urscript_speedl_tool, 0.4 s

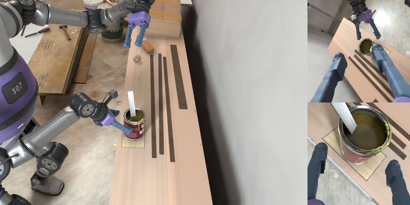R -64 789 795, 61 70 37, 53 0 -85, 100. L -39 539 982, -18 62 -76, -72 45 53, 45. Camera 881, 5 65 76, 100 -8 0

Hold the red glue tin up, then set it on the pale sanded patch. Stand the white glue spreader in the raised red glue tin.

speedl(in_tool([-0.017, 0.000, -0.137, 0.00, 0.00, 0.00]), a=5) # right
rq_move(1) # right
speedl(in_tool([0.000, 0.000, 0.000, 0.00, 0.00, 0.00]), a=5) # left
rq_move(140) # left
